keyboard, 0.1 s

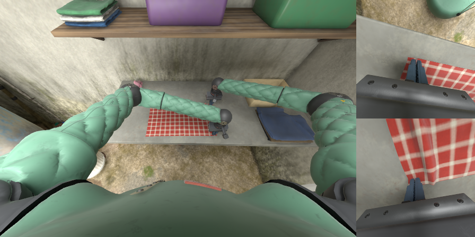R 267 737 651, 0 100 3, -100 0 0, 1. L 247 737 381, 1 100 4, -100 1 0, 3. Base. Head 0 55. Camera 1571, 0 82 57, 100 0 0

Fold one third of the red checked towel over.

R> z4 L> x2
